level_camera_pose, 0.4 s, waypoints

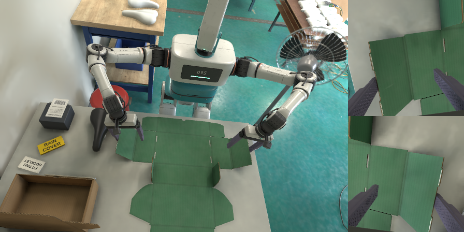R -102 906 494, 20 98 -1, -98 20 3, 111. L 446 906 475, -21 98 0, -98 -21 3, 111. Base. Camera 1781, 10 81 57, 99 -12 0
R475727374520598499402520503111 L612726369479598500402479503111 B500500500

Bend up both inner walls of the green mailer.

R494718373534594499406534503110 L592718369466594501406466504110
